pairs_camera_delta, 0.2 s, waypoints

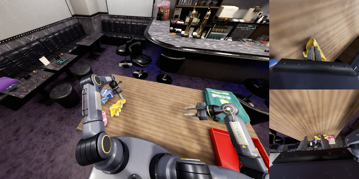R 385 165 664, -65 24 73, -41 70 -59, 44. L -134 89 928, 42 82 38, 61 5 -79, 3. Base. Camera 823, 0 -65 -76

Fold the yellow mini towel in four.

R: position x=+0 y=+0 z=+0 rotation rx=+0.0 ry=+0.1 rz=+0.1 | L: position x=-3 y=-19 z=-33 rotation rx=+2.5 ry=-4.0 rz=+1.5 grip=+2
